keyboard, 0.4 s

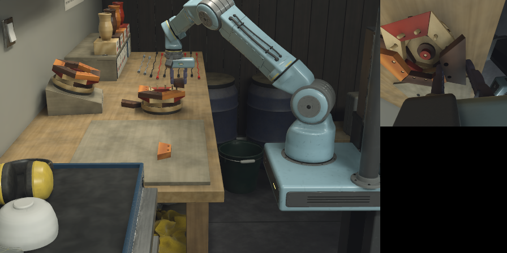R -64 490 1864, -1 100 -2, 100 1 7, 37. Camera 603, 0 34 94, 100 0 0

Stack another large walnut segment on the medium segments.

> d2 f3 w4 x37
